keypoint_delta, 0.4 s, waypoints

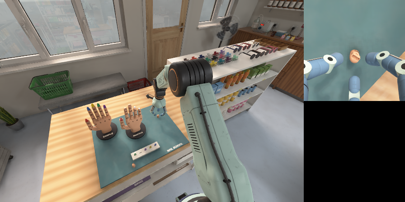R 47 655 579, -1 100 0, 89 1 46, 38, tips 0 -27 146, 23 13 146, -23 13 146. Base. Camera 712, 0 68 73, 100 0 0

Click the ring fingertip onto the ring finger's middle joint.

R499531500511499508490499492t500507500i495497500m506497500
